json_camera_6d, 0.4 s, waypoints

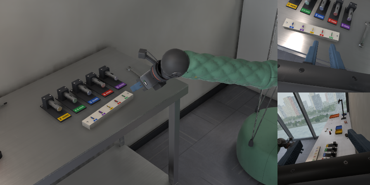R -108 -533 1520, -49 58 -66, -86 -21 46, 110. L -5 -24 1310, -56 32 76, 60 -47 64, 27. Camera 863, -4 -82 -57
{"right": {"position": [-0.108, -0.533, 1.520], "rotation": [-0.128, -0.791, -0.598, -0.863, -0.209, 0.460], "gripper": 0.110}, "left": {"position": [-0.005, -0.024, 1.310], "rotation": [-0.567, -0.821, -0.072, 0.603, -0.473, 0.642], "gripper": 0.027}}

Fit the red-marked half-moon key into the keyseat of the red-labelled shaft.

{"right": {"position": [-0.108, -0.534, 1.521], "rotation": [-0.126, -0.792, -0.598, -0.863, -0.210, 0.459], "gripper": 0.110}, "left": {"position": [-0.024, -0.019, 1.319], "rotation": [-0.576, -0.818, -0.019, 0.640, -0.464, 0.612], "gripper": 0.027}}
